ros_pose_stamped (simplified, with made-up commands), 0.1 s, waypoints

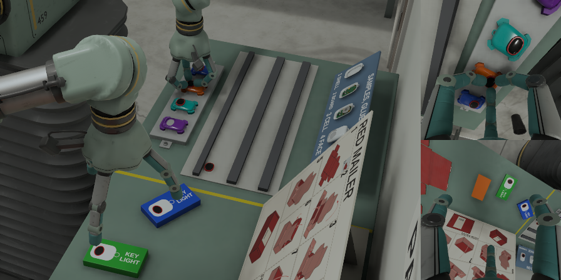R 464 -410 220, 0 0 -100, 0 100 0, 142, tips 0 -82 147, 71 41 147, -71 41 147. L 345 147 11, 0 0 -100, -44 -90 0, 16, tips 0 17 133, 15 -8 133, -13 -7 132. Camera 821 -1009 946, -26 70 -66, 93 36 2
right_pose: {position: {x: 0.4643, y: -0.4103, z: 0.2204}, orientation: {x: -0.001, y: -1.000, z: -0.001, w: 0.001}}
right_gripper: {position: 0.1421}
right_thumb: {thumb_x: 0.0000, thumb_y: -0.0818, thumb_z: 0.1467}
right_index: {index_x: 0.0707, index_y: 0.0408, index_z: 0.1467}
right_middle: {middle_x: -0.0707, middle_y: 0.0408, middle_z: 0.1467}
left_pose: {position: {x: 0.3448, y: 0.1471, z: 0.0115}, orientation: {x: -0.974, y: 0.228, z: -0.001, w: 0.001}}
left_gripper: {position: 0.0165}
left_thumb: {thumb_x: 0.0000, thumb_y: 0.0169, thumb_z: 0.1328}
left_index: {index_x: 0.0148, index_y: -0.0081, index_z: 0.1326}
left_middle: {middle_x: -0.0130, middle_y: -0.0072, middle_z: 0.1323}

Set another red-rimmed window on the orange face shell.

right_pose: {position: {x: 0.4639, y: -0.4107, z: 0.2205}, orientation: {x: -0.001, y: -1.000, z: 0.000, w: 0.001}}
left_pose: {position: {x: 0.3449, y: 0.1473, z: 0.0117}, orientation: {x: -0.973, y: 0.233, z: -0.001, w: -0.002}}
left_gripper: {position: 0.0013}
left_thumb: {thumb_x: 0.0000, thumb_y: 0.0139, thumb_z: 0.1307}
left_index: {index_x: 0.0108, index_y: -0.0042, index_z: 0.1296}
left_middle: {middle_x: -0.0100, middle_y: -0.0062, middle_z: 0.1303}
